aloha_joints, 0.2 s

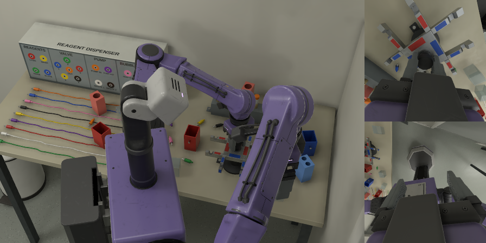R joints 165 30 66 87 32 -148 115, 333 -131 560, 0 0 -100, 0 -100 0, 94. L joints 130 84 41 126 -63 -96 -1, 391 341 113, 0 0 -100, -94 -33 0, 32. Torso joints 749. Base. Camera 48 -741 1414, 10 68 -72, 99 -16 -2
[2.268, 1.471, 0.715, 2.204, -1.105, -1.681, -0.013, 0.34, 2.873, 0.528, 1.154, 1.512, 0.552, -2.581, 2.013, 1.00, 0.749, 0.000, 0.000, 0.000]

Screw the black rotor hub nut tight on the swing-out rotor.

[2.254, 1.470, 0.732, 2.199, -1.101, -1.684, -0.687, 0.25, 2.873, 0.528, 1.154, 1.512, 0.551, -2.580, 2.012, 1.00, 0.749, 0.000, 0.000, 0.000]
